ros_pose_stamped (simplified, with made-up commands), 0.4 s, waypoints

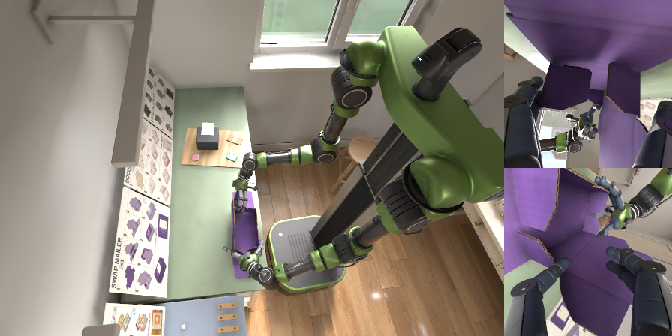R 472 -98 97, 29 89 -35, -25 42 87, 52, tips 0 -35 146, 12 34 147, -12 34 147. L 456 66 41, -9 -80 -59, 99 -11 -1, 126, tips 0 104 127, 12 -72 147, -12 -72 147. Base. Camera 591 452 1387, -15 -51 -85, -98 18 6
right_pose: {position: {x: 0.4716, y: -0.0981, z: 0.0971}, orientation: {x: -0.028, y: 0.821, z: 0.537, w: 0.193}}
right_gripper: {position: 0.0524}
right_thumb: {thumb_x: 0.0000, thumb_y: -0.0354, thumb_z: 0.1455}
right_index: {index_x: 0.0115, index_y: 0.0340, index_z: 0.1468}
right_middle: {middle_x: -0.0115, middle_y: 0.0341, middle_z: 0.1468}
left_pose: {position: {x: 0.4559, y: 0.0665, z: 0.0413}, orientation: {x: 0.661, y: 0.597, z: -0.341, w: 0.299}}
left_gripper: {position: 0.1261}
left_thumb: {thumb_x: 0.0000, thumb_y: 0.1037, thumb_z: 0.1265}
left_index: {index_x: 0.0115, index_y: -0.0723, index_z: 0.1466}
left_middle: {middle_x: -0.0115, middle_y: -0.0720, middle_z: 0.1472}
base: {forward: 0.0000, left: 0.0000, turn_left: 0.000}

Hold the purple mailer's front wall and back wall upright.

right_pose: {position: {x: 0.4696, y: -0.0982, z: 0.0865}, orientation: {x: -0.023, y: 0.820, z: 0.541, w: 0.185}}
right_gripper: {position: 0.0841}
right_thumb: {thumb_x: 0.0000, thumb_y: -0.0666, thumb_z: 0.1425}
right_index: {index_x: 0.0115, index_y: 0.0341, index_z: 0.1467}
right_middle: {middle_x: -0.0115, middle_y: 0.0341, middle_z: 0.1467}
left_pose: {position: {x: 0.4571, y: 0.0659, z: 0.0404}, orientation: {x: 0.662, y: 0.597, z: -0.342, w: 0.298}}
left_thumb: {thumb_x: 0.0000, thumb_y: 0.1032, thumb_z: 0.1271}
left_index: {index_x: 0.0115, index_y: -0.0724, index_z: 0.1465}
left_middle: {middle_x: -0.0115, middle_y: -0.0719, middle_z: 0.1463}
base: {forward: 0.0001, left: -0.0001, turn_left: 0.000}
